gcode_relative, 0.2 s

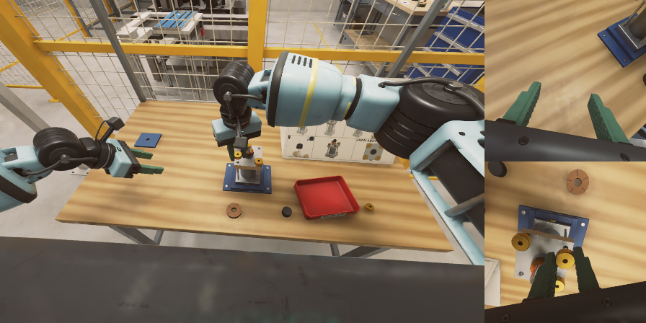R 469 36 166, 0 0 -100, -40 92 0, 24. L 455 295 125, 45 -45 -77, -71 -71 0, 64. Base. Camera 134 4 557, 62 3 -78, 6 -100 0

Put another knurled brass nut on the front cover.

T1 G91 G1 X0.1 Y0.2 Z-13.7 A0.0 B0.0 C7.0 S0.0
